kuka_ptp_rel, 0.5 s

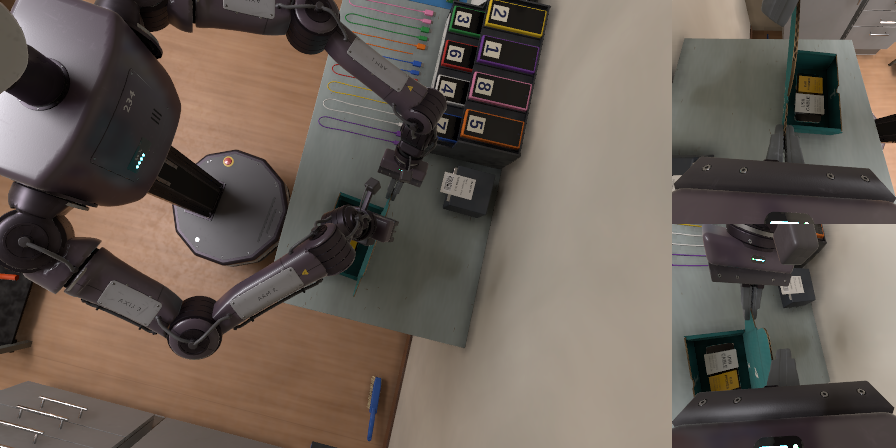R joints 64 17 -67 77 -59 -37 36, 629 41 258, 48 29 -83, 87 -9 48, 0. L joints 70 24 -82 40 -67 23 14, 616 129 160, -1 -58 -82, -100 1 0, 2. Torso joints 926. Base. Camera 554 -109 1246, -4 10 -99, 94 34 -1

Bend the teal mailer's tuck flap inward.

R: PTP_REL {A1 -2.43, A2 2.33, A3 -0.02, A4 7.00, A5 -1.34, A6 -2.93, A7 3.68}
L: PTP_REL {A1 0.05, A2 -0.14, A3 -0.10, A4 -0.27, A5 -0.01, A6 0.13, A7 -0.08}
L: GRIP(0.0)
